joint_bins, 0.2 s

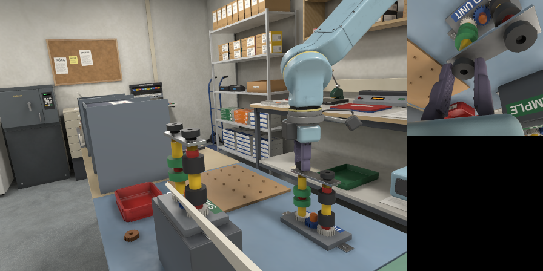R joints -1 32 -14 102 -5 55 -8, 560 -73 145, 0 0 -100, 40 92 0, 25. Torso joints 535. Camera 981 324 344, -42 -88 -22, -89 45 -8

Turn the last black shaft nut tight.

114 132 106 125 143 132 194 62 128
